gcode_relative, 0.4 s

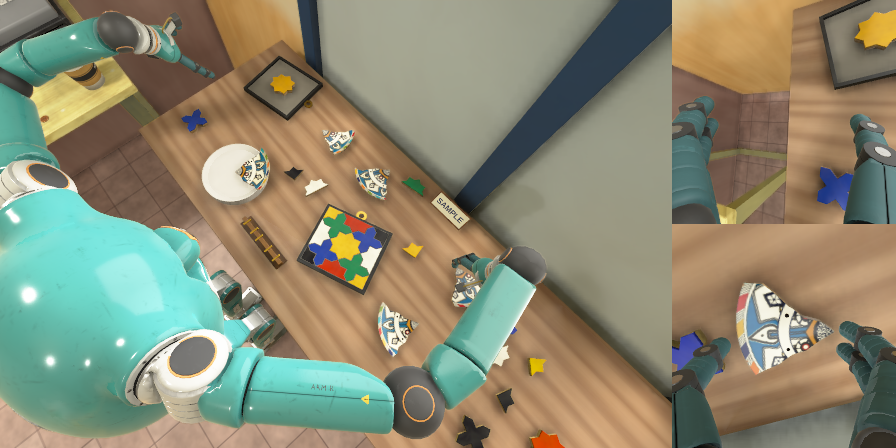R 551 -533 855, 0 -1 -100, 49 87 -1, 105, tips 0 -62 146, 12 60 146, -12 61 147. L 542 433 993, 61 24 -76, -13 -91 -40, 126, tips 0 75 145, 12 -74 147, -12 -74 147. Base. Camera 263 -365 1636, 23 23 -94, 66 -75 -3

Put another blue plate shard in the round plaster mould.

T1 G91 G1 X0.4 Y-0.5 Z-17.9 A0.0 B0.0 C0.0 S105.7
